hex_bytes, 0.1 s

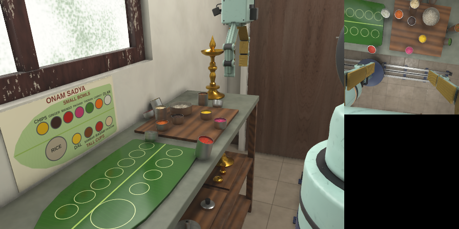R 217 202 964, 0 100 0, 45 0 89, 176. Base. Camera 456, -2 34 94, 100 5 0

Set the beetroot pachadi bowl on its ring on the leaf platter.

7FF7FF877800800800000800800800
